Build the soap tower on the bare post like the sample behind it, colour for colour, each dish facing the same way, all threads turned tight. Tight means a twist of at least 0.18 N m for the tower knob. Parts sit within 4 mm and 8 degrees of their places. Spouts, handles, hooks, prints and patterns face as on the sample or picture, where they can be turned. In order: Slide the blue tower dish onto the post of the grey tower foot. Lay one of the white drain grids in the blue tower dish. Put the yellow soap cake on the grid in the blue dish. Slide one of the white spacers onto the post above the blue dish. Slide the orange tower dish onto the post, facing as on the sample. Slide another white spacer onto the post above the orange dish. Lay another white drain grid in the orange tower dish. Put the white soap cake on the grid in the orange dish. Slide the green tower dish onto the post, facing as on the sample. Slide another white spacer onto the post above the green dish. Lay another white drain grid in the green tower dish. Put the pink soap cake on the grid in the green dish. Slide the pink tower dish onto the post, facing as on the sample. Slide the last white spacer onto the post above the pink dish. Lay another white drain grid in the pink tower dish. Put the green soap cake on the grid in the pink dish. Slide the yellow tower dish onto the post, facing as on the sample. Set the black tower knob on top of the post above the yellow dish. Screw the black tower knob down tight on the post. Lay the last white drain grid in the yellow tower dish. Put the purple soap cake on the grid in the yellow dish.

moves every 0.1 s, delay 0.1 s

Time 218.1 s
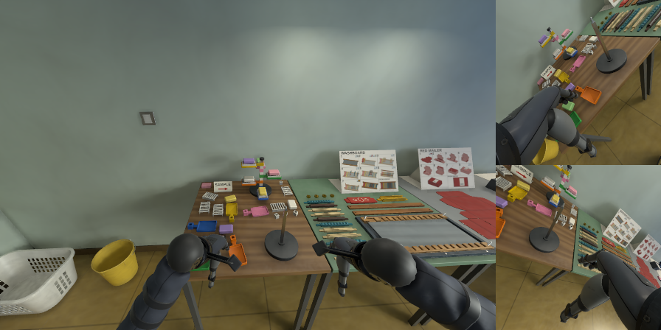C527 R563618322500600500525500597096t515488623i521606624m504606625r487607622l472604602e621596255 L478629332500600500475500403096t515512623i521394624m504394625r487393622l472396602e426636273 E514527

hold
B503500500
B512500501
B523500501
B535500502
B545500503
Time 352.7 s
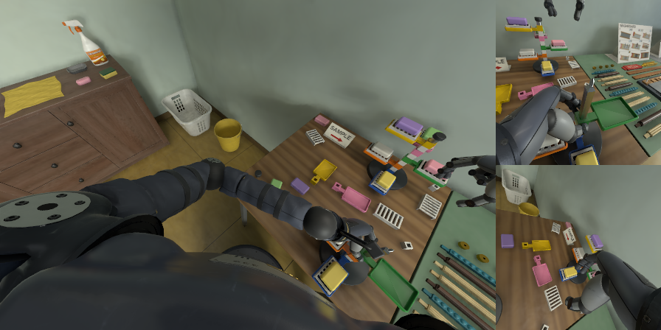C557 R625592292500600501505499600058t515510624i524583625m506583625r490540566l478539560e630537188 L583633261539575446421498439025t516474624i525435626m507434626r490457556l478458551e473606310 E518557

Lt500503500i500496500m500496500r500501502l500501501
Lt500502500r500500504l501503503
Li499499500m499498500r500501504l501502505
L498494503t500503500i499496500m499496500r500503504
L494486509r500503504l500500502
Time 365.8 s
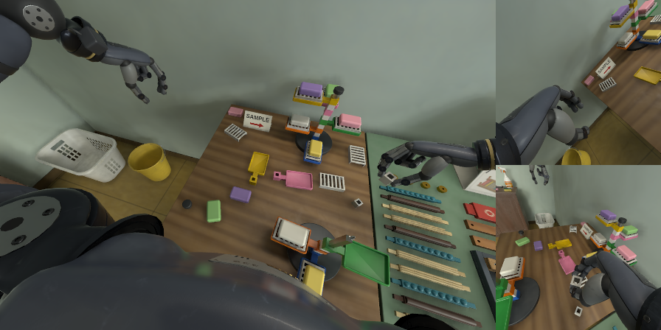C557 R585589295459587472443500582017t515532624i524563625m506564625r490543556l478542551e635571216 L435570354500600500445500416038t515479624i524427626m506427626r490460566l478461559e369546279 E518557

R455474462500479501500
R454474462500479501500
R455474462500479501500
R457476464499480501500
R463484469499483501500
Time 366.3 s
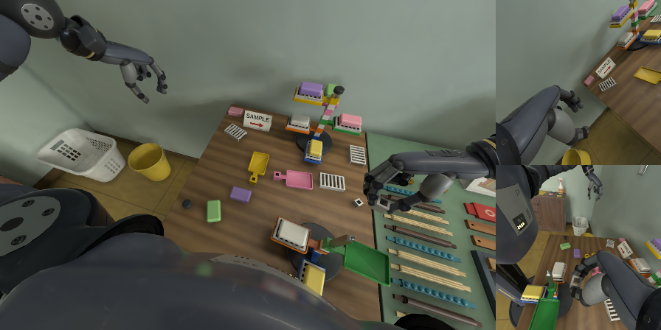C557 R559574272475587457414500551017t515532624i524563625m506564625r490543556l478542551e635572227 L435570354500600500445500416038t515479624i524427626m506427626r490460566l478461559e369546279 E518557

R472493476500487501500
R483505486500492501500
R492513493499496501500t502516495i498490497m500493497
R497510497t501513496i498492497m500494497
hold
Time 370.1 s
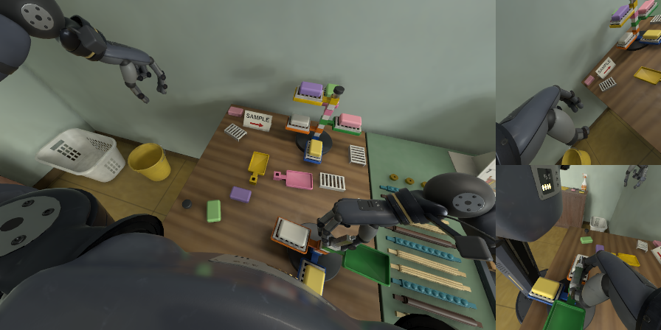C557 R551605264479587456410500543022t515528624i523565625m507566625r490543556l478542551e632581216 L435570354500600500445500416038t515479624i524427626m506427626r490460566l478461559e369546279 E518557

R505484509t500497500i501503500m500502500r500499503
R514482516501500499500t500489500i500510500m500509500r500498507l501498506
R525485521503499499500t501483500i500516500m500517500r500499504
R536496524505498498500t501482500i500517500m500518500l500500503
R545509526506498497500r500500502l500500502
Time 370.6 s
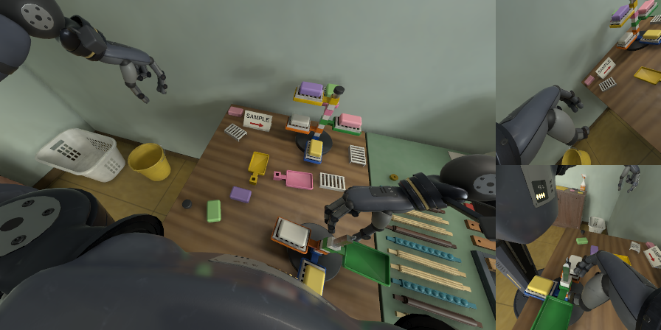C557 R559598272480589459410500543051t515514624i523581626m507581625r490541562l479539557e633579220 L435570354500600500445500416038t515479624i524427626m506427626r490460566l478461559e369546279 E518557

R550517526506498497500t500494500i500505500r500500502
R551519527507497497500r500500502
R550519529507497496500r500500502l500500501
R548519532507497496500
R545520535508497496500
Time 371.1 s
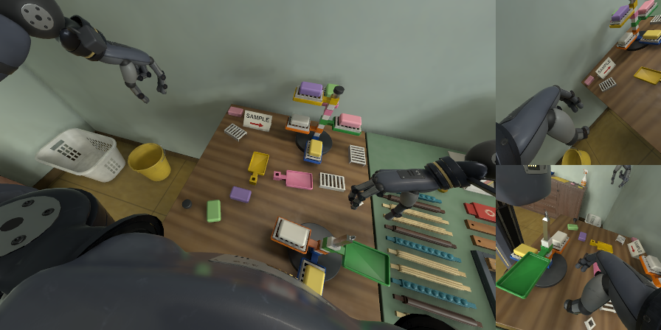C557 R588608289487595470408499538068t515505624i523588626m507588625r490541565l478539559e632580222 L435570354500600500445500416038t515479624i524427626m506427626r490460566l478461559e369546279 E518557

R542520539508497496500
R538520543508497496500
R534520546508497497500
R529520549508497497500
R525519552508497496500
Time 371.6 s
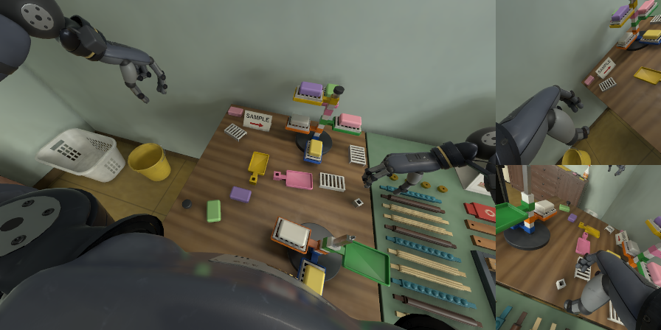C557 R608619312493598484406499533068t515505624i523588626m507588625r490541566l478540559e627586239 L435570354500600500445500416038t515479624i524427626m506427626r490460566l478461559e369546279 E518557

R522518554508497496500
R520518554508497496500
R518517552507498497500
R516516548507498497500
R512512539506498497500
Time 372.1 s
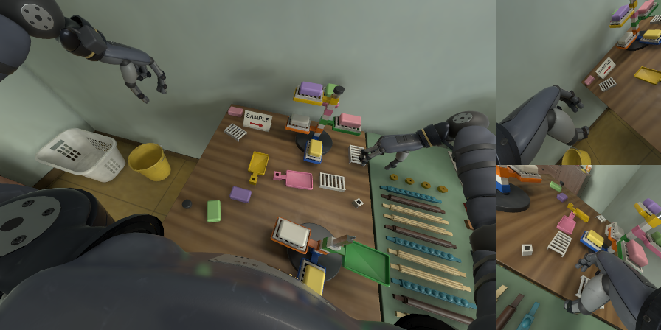C557 R619629339497600496404499529068t515505624i523588626m507588625r490541566l478540559e616582266 L435570354500600500445500416038t515479624i524427626m506427626r490460566l478461559e369546279 E518557

R508508528505498497500
R505504516
hold
R501500502
hold
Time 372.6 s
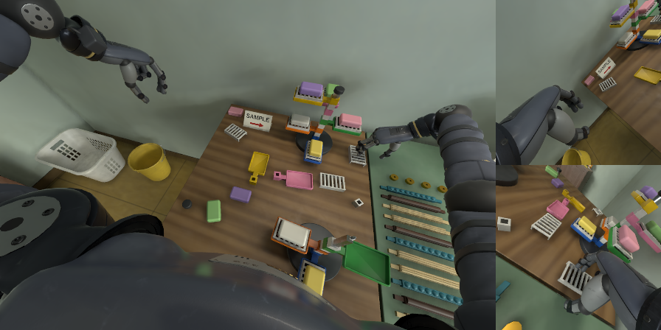C557 R622631347500600500404500527068t515505624i523588626m507588625r490541566l478540559e610576276 L435570354500600500445500416038t515479624i524427626m506427626r490460566l478461559e369546279 E518557

hold
R499500500
R493503501
R487507503
R484511504
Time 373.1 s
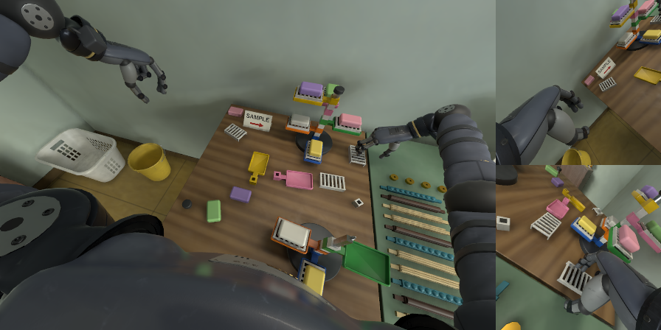C557 R620632348500600500404500527068t515505624i523588626m507588625r490541566l478540559e610578276 L435570354500600500445500416038t515479624i524427626m506427626r490460566l478461559e369546279 E518557

R484513505
R489513503
R495512501
hold
R500502500
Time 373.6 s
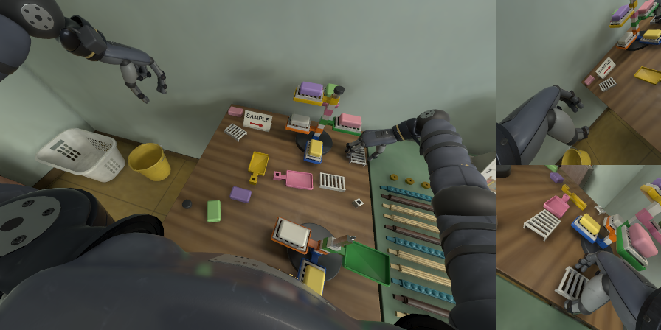C557 R614639349500600500404500527068t515505624i523588626m507588625r490541566l478540559e608581276 L435570354500600500445500416038t515479624i524427626m506427626r490460566l478461559e369546279 E518557

R500500500
Rt500506501i500492500m500492501
R500500500i500490500m500490501
Rt500505500i500496500m500495500
Rt500503500i500496500m500496500
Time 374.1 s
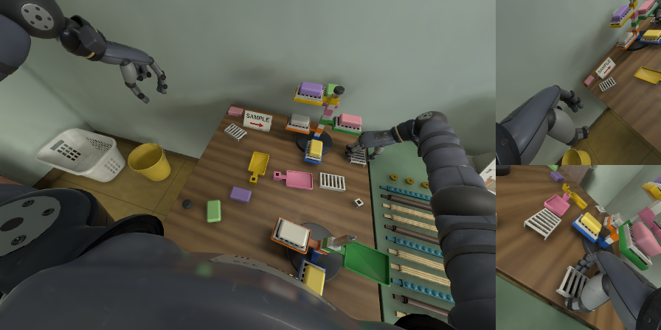C557 R614639349500600500404500527056t515510625i524581626m507581626r490541566l478540559e608581276 L435570354500600500445500416038t515479624i524427626m506427626r490460566l478461559e369546279 E518557

Ri500498500
Rt500512499i500493499m500493498r500500498l501500498
Rt501521497i499490498m499490497r500500497
Rt501523497i499490499l501501497
Rt502524496i499488498m499487497r500500497
Ri499487498r500500497l500500498
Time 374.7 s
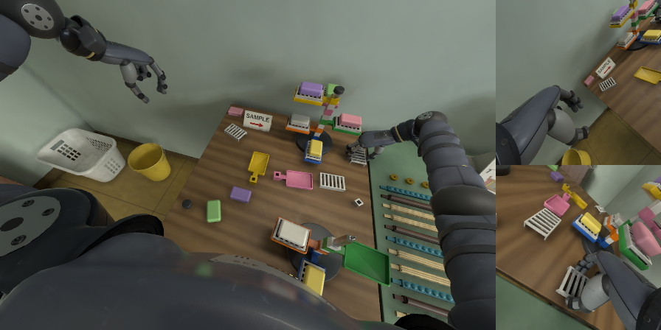C557 R614639349500600500404500527053t515511625i523579625m506579625r490541562l479540556e608581276 L435570354500600500445500416038t515479624i524427626m506427626r490460566l478461559e369546279 E518557

Rt501524496l500500498
Rr500500497l500500498
hold
R504496497t501523497i500488499m500488498r500501497l500501498
R511489492
R518480486500501500500
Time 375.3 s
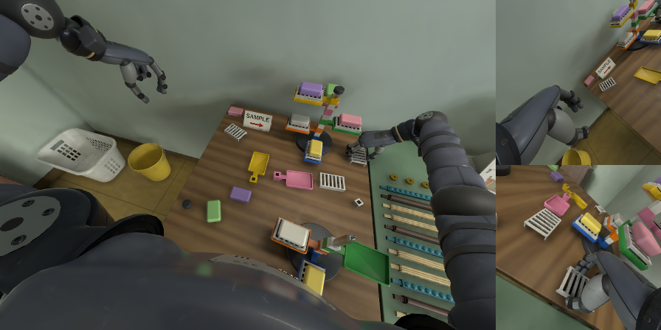C557 R615638349500600500404500527052t515511625i524579625m506579625r490541558l478541553e610581274 L435570354500600500445500416038t515479624i524427626m506427626r490460566l478461559e369546279 E518557

R522473481500503500500t501521497i499489498m500489497r499501498l500501498e523496477
R520467477500507500500t501520498i499490499m500490498e527499465
R512464472500513500500t500519498i499491499r500501499e530504454
R505461467500519500500t500518498m500491498r500501500e530506444
R502455463500524501500r500501500e529500438
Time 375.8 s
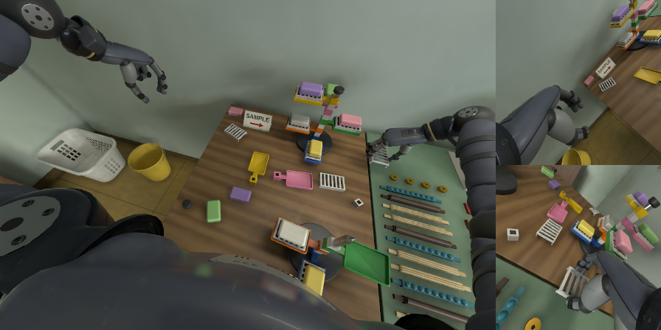C557 R624622337501600500409500541053t515511625i524578626m507578626r490542556l478542551e624582253 L435570354500600500445500416038t515479624i524427626m506427626r490460566l478461559e369546279 E518557

R500450460500527501500
R500449458500527501500t501517498
R500449458500527501500i499492499m499491498
R500449459500528501500
R500450459500528501500
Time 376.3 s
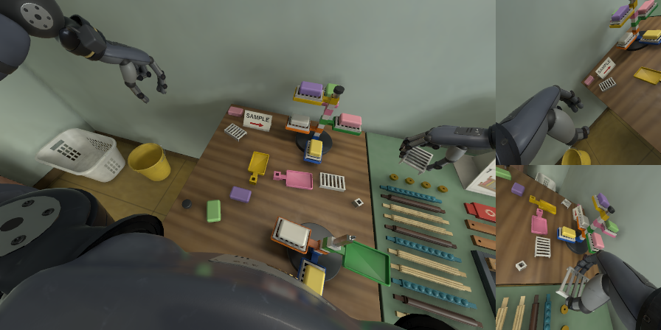C557 R625595315500600500439500579053t515510624i524578626m507578626r490543556l478542551e635571221 L435570354500600500445500416038t515479624i524427626m506427626r490460566l478461559e369546279 E518557

R500451460500527501500t502519498i499491499
R500455463499525501500
R500461468499521500500
R500470475500516500500
R501480483500511501500
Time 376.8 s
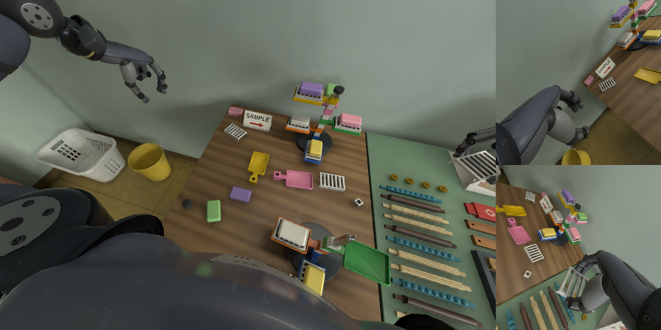C557 R625571295501600500482500598053t515510625i523578626m506578626r490543556l478542551e633539194 L435570354500600500445500416038t515479624i524427626m506427626r490460566l478461559e369546279 E518557

R501488491500507501500
hold
R502500499
hold
hold
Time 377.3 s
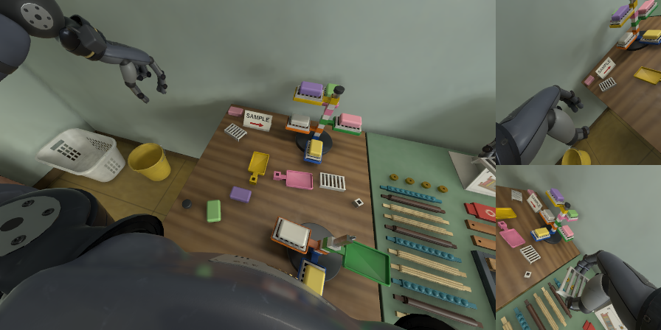C557 R625568292500600500488500599053t515510625i523578626m506578626r490543556l478542551e630534190 L435570354500600500445500416038t515479624i524427626m506427626r490460566l478461559e369546279 E518557

B499500498
B498500492
B495500483
B491500472
L501499499 B488500463
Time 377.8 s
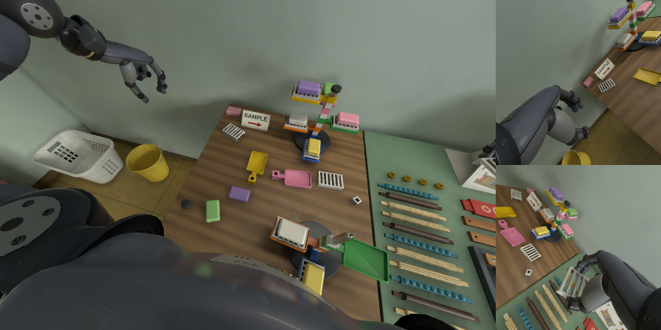C557 R625568292500600500488500599053t515510625i523578626m506578626r490543556l478542551e631534190 L435570354500600500445500416038t515479624i524427626m506427626r490460566l478461559e369546278 E518557

R500499497 B486501454
B483501447
L501500500 B481501440
R500500499 B479501435
B478502428
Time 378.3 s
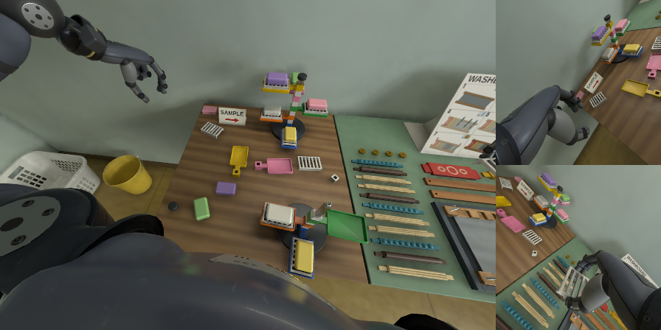C557 R625568292500600500488500599053t515510625i523578626m506578626r490543556l478542551e630534190 L435570355500600500445500416038t515479624i524427626m506427626r490460566l478461559e369546279 E518557

B476502423
R500499499 B475502421
R500499499 L500500500 B474502421
Rt500519498 B475502419
B475502419
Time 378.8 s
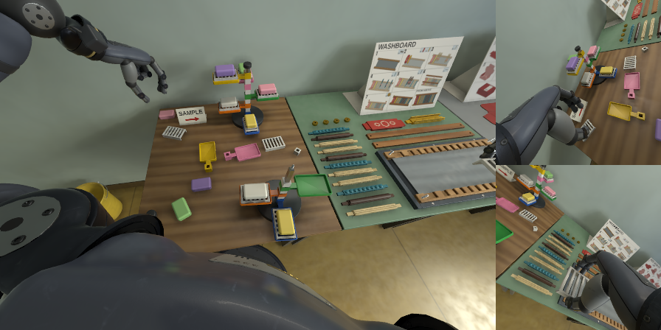C557 R625568292500600500488500599053t515510625i523578626m506578626r490543556l478542551e629534184 L435570355500600500445500416038t515479624i524427626m506427626r490460566l478461559e371546282 E518557

B475502421
B476502424
B477502427
B479502432
B480502439
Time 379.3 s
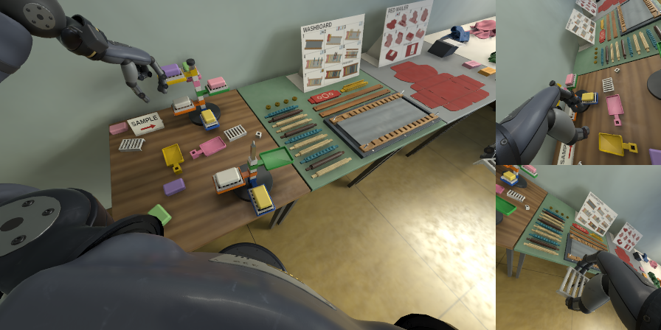C557 R625568292500600500488500599053t515511624i523578626m506578626r490543556l478542551e630534190 L435570355500600500445500416038t515479624i524427626m506427626r490460566l478461559e369546280 E518557

R499500501 B483501446
L499500500 B485501454
R499500501 B488501462
B491501470
L499500501 B494501479
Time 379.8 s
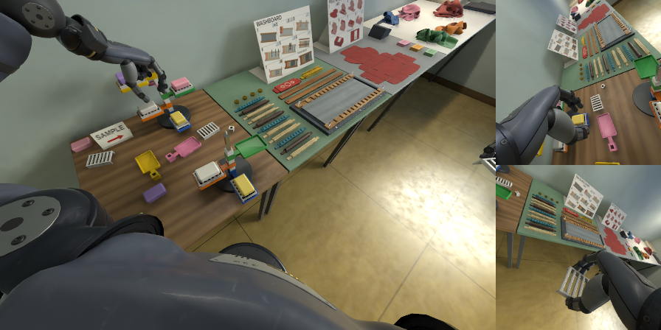C557 R625568292500600500488500599053t515511624i523578626m506578626r490543556l478542551e630534190 L435570355500600500445500416038t515479624i524427626m506427626r490460566l478461559e369546280 E518557

R500500502 L499500501 B497501489
R499500502 L498500500 B495501501
B484500515
L499500499 B468500531
R497497496 L497498495 B455499546
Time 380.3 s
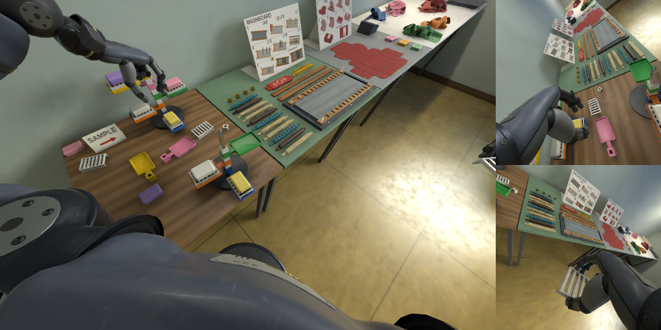C558 R625568292499600499488500599053t515511624i523578626m506578626r490543556l478542551e630534188 L434570354499600499445499416038t515479624i524427626m506427626r490460566l478461559e368546277 E518557

B447498555
L497499496 B445497558
R501501501 B449497553
B458498543
L503500502 B472499529
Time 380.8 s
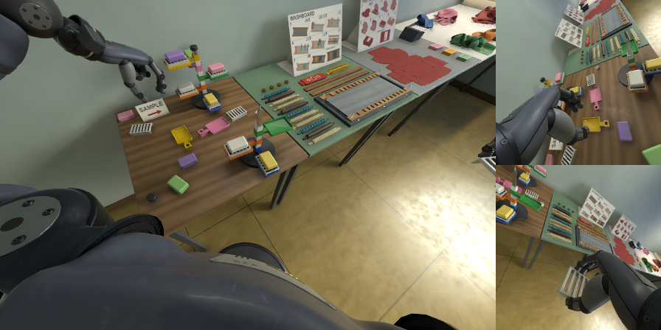C557 R625568293500600500488500599053t515511624i523578626m506578626r490543556l478542551e632535191 L434570355500600500445500416038t515479624i524427626m506427626r490460566l478461559e369546276 E518557

R502501502 B489499515
R502501503 L503501504 B507499512
R502502504 B524500520
B539500534
R500502505 B549501544
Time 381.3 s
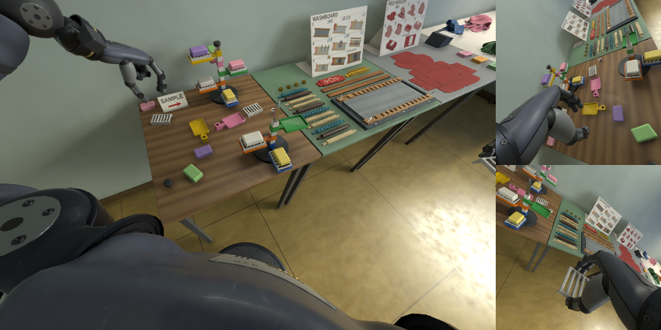C557 R625568292500600501488499599053t515511624i523578626m506578626r490543556l478542551e631534191 L435569355500600501445500416038t515479624i524427626m506427626r490460566l478461559e369546280 E518557

L499502503 B555501550
B555502553
Rt502519498 B549501548
B538501537
B523500522
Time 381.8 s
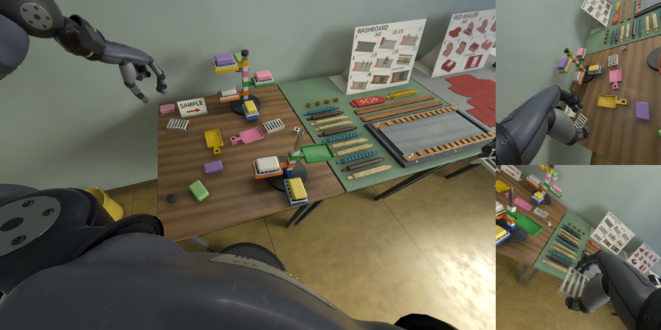C557 R625568292500600500488500599053t515511624i523578626m506578626r490543556l478542551e632535193 L434570354500600500445500416038t515479624i524427626m506427626r490460566l478461559e369546278 E518557

hold
R500498494 L500497495
hold
R500499499
hold
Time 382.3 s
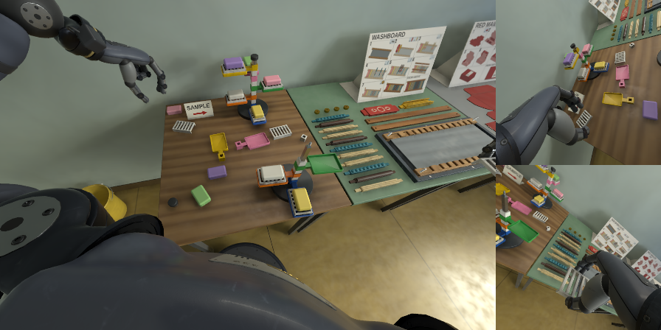C557 R625568292500600500488500599053t515510625i523578626m506578626r490543556l478542551e631534191 L435569355500600500445500416038t515479624i524427626m506427626r490460566l478461559e369546280 E518557

hold
hold
hold
R494509500
R487520504501500499500
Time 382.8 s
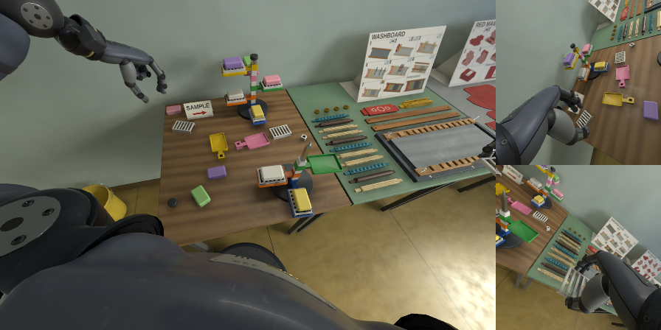C557 R625568292500600500488500599053t515510625i523578626m506578626r490543556l478542551e631534191 L435570354500600500445500416038t515479624i524427626m506427626r490460566l478461559e369546279 E518557

R477531508502500498500
R468539511502500497500
R459541515502499498500
R455537518
R454530521501500500500e512579544
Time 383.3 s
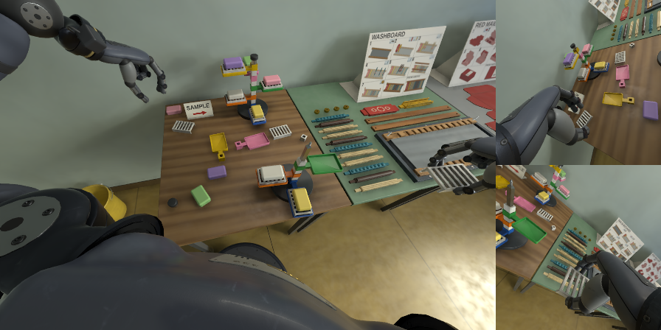C557 R606588299503600503487497599053t515510625i523578626m506578626r490543556l478542551e635547198 L435570354500600500445500416038t515479624i524427626m506427626r490460566l478461559e369546279 E518557

R453522524e504580555
R449514527e494569567
R446510528499500500500e486556573
R444506529499500501500
R444504530499500502500
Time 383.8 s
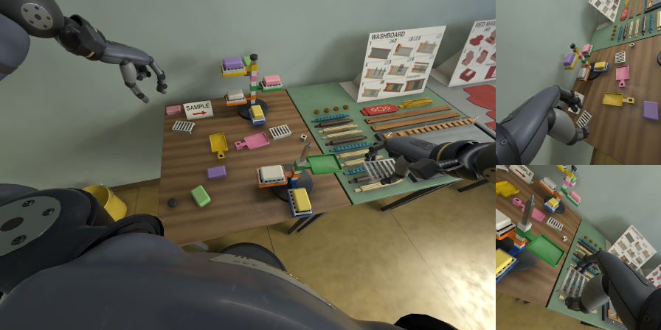C557 R582596311503600503488498599053t515510625i523578626m506578626r490543556l478542551e631581233 L435570354500600500445500416038t515479624i524427626m506427626r490460566l478461559e369546279 E518557

R448506528498500502500
R454510525
R469515516
R485518507500499501500
R496514502
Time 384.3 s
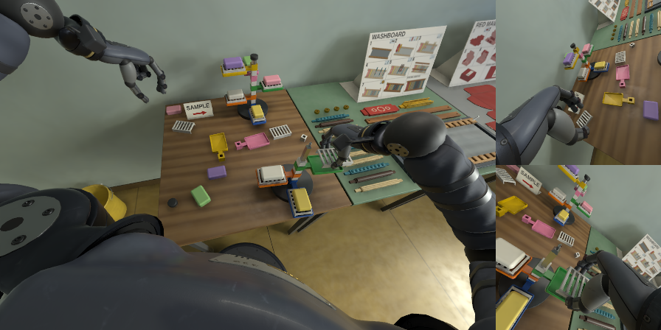C557 R559603323501600500488500599053t515510625i523578626m506578626r490543556l478542551e619590254 L435570354500600500445500416038t515479624i524427626m506427626r490460566l478461559e370546279 E518557

hold
hold
hold
R499502500
R500505500501499501500
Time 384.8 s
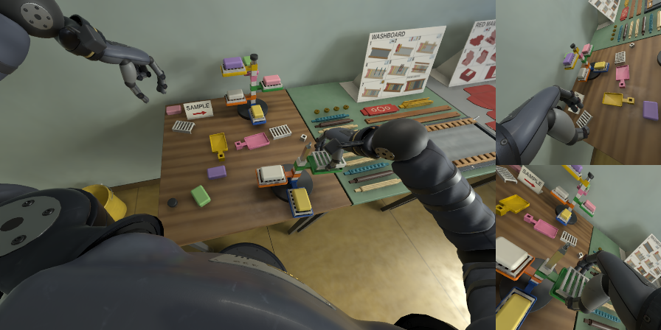C557 R559604324500600500487500599053t515510625i523578626m506578626r490543556l478542551e619591254 L435570354500600500445500416038t515479624i524427626m506427626r490460566l478461559e369546279 E518557

R500508500
R500508500501500501500
R500508500
R500507500
hold
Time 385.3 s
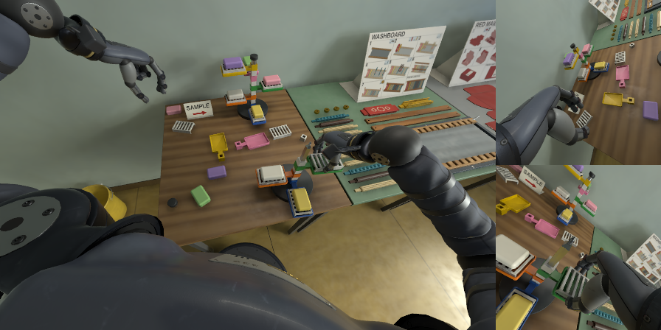C557 R559608324499600502487498599053t515510625i523578626m506578626r490543556l478542551e619593251 L435570354500600500445500416038t515479624i524427626m506427626r490460566l478461559e369546279 E518557

hold
Rt500519498
hold
Rt500515499i499493499m500493498 L499501501t500503500i500497500m500497500
Rt500505500i500498500m500497500 L494505505500498500500t500510500i500490500m500490500
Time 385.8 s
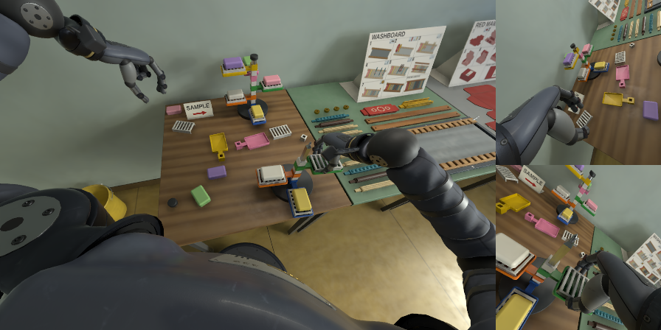C557 R559609324499600502487498599053t515510624i523578626m506578625r490543556l478542551e619593251 L435570354500600500445500416038t515479624i524427626m506427626r490460566l478461559e369546279 E518557

Rt501499500i500501500m500501500 L487511510500495500500
Rt501498500i500502500m500502500 L477520518500492500500t500507500
Rt500497500i500504500m500504500 L469528526500489500500
Rt500497500i500504500m500504500 L463533532500487500500
R500499500t500496500i500506500m500507500r500500501l500500501 L461535534500486500500
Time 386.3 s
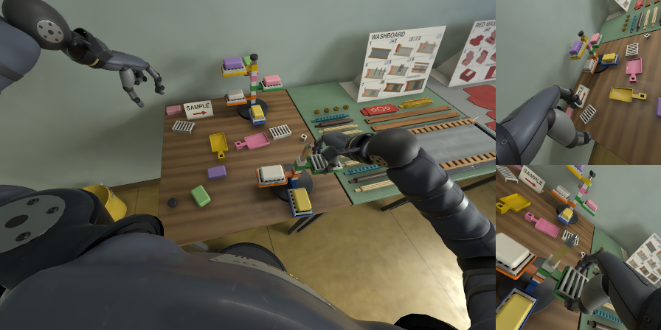C557 R559609324499600502487498599059t515507625i523582626m506581625r490543556l478542551e619593251 L424580364500600500457500410057t515489625i524417626m506417626r490460566l478461559e369545277 E518557

R501489500i500507500m500507500r500498504l500498504 L464537536501486500500
R506477500r500499503l501497504 L468538539501485500500
R519470501500501500500r500498506l501499503 L474538543501484500500
R535468502499502500500l500500502 L480538547500484501500
R549471501499503500500r500500504l500500502 L488538549500485501500
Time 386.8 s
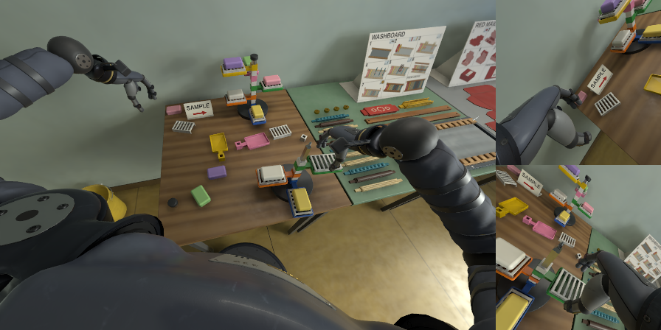C557 R564599324499600502488498599070t515504625i523589626m506589625r490541561l478540555e623587251 L406600385500600500483500401057t515489625i524417626m506417626r490460566l478461559e373552289 E518557

R558475499500504500500t500501500r500500502 L494538551501485500500
R560477493500504500500r500500502l500500502 L500537552501485500500
R559477486500505499500r500500502 L503536552501485501500e537524546
R557476479500505499500r500500502l501500502 L505533550501486501500
R554476473499504500500l501500501 L506528545501488501500
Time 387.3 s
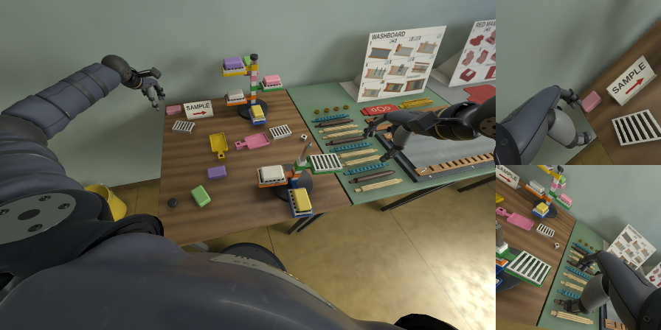C557 R594585320499600501495499600070t515504625i523589626m506589625r490540565l478540558e633575233 L404620411500600499510499401057t515489625i524417626m506417626r490460566l478461559e390565312 E518557

R550476466499504500500 L506521533501491500500
R544478461500504499500l500499501 L504512521502494500500
R535481461500504499500e504456439 L502505510
R526484465499503500500e497443441
R522486469499502500500e489432444
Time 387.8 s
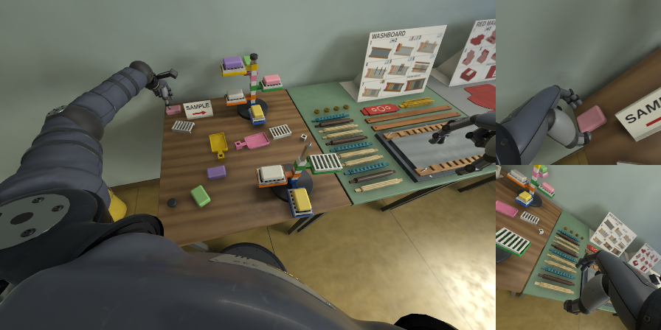C557 R617574302500600501503499600070t515504625i523589626m506589625r490540566l478539559e636553203 L405628424500600500522500402057t515489625i524417626m506417626r490460566l478461559e402569321 E518557

R518488475500502499500e483436455 L500500501500500500500
R514491481500502500500e484457470
R508496490e491481485
R504499497500501500500
hold
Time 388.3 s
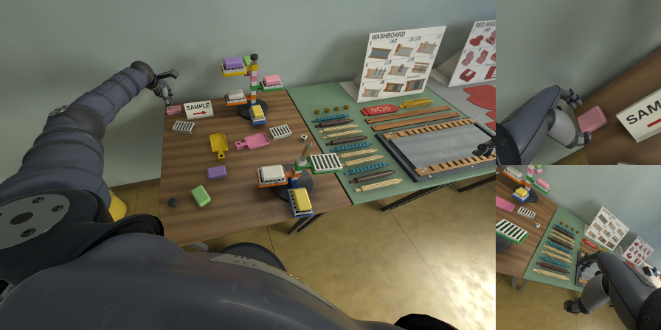C557 R625569292500600500506500600070t515504625i523589626m506589625r490540566l478539559e630534189 L405628424500600500522500402057t515489625i524417626m506417626r490460566l478461559e402569321 E518557

hold
R499500500 L500508501
L500516501
L501521501
L499522501
